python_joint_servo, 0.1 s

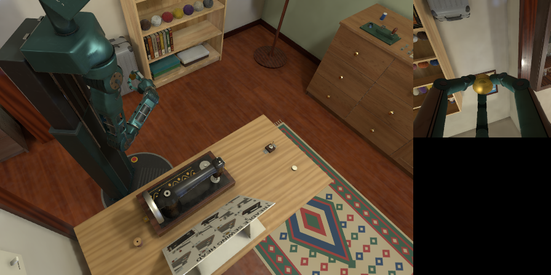R joints -67 -15 118 46 -54 -108, 18 381 160, -77 64 0, -49 -59 64, 29, tips 0 -22 152, 21 12 151, -20 12 151. Torso joints 624. Base. Camera 459 -620 1113, -1 55 -84, 100 6 3
arm.servo_j([-1.176, -0.266, 2.061, 0.811, -0.938, -1.886])
arm.gripper.move(0.029)
arm.move_thumb(0.000, -0.022, 0.152)
arm.move_index(0.021, 0.012, 0.151)
arm.move_middle(-0.020, 0.012, 0.151)
torso.move(0.624)
base.move(0.000, 0.000, 0.000)

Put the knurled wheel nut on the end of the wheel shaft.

arm.servo_j([-1.174, -0.266, 2.065, 0.810, -0.941, -1.884])
arm.gripper.move(0.014)
arm.move_thumb(0.000, 0.002, 0.139)
arm.move_index(-0.010, -0.006, 0.131)
arm.move_middle(0.011, -0.004, 0.131)
base.move(-0.013, 0.001, -0.097)
